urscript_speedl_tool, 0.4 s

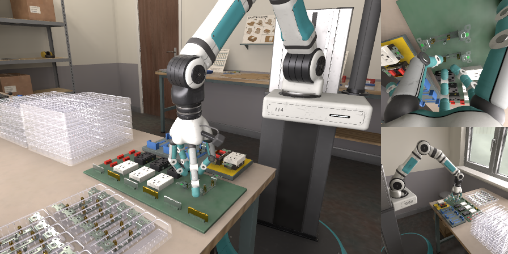R 9 305 600, 7 99 11, -96 4 27, 23, tips 0 -18 147, 111 -36 129, 13 18 147, -11 15 147, -119 -39 123. Base. Camera 1103, 0 30 95, 100 0 0

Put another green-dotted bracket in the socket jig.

speedl(in_tool([0.007, 0.002, 0.035, 0.00, 0.00, 0.00]), a=5)
rq_move(218)
set_thumb([0.000, 0.000, 0.000])
set_index([0.000, 0.000, 0.000])
set_middle([0.000, 0.000, 0.000])
set_ring([0.000, 0.000, 0.000])
set_little([0.003, 0.003, 0.003])
set_base([0.000, 0.000, 0.000])
